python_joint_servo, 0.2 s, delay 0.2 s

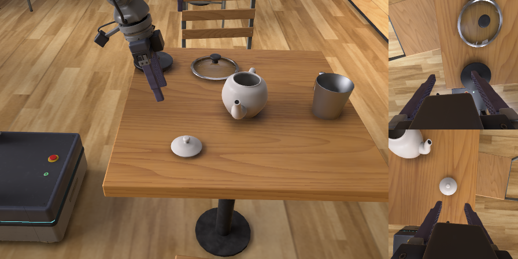R joints 20 147 147 5 -75 -19, 770 -407 210, 27 -1 -96, -3 -100 0, 50. L joints 0 162 180 0 -90 0, 793 170 201, 0 0 -100, 0 -100 0, 80. Torso joints 701. Camera 845 -1086 658, 1 77 -64, 100 1 2
right.servo_j([0.344, 0.147, 0.147, 0.086, -1.305, -0.326])
right.gripper.move(0.050)
left.servo_j([0.000, 0.162, 0.180, -0.001, -1.571, 0.000])
left.gripper.move(0.080)
torso.move(0.701)

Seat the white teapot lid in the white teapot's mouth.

right.servo_j([0.297, 0.162, 0.162, 0.100, -1.226, -0.282])
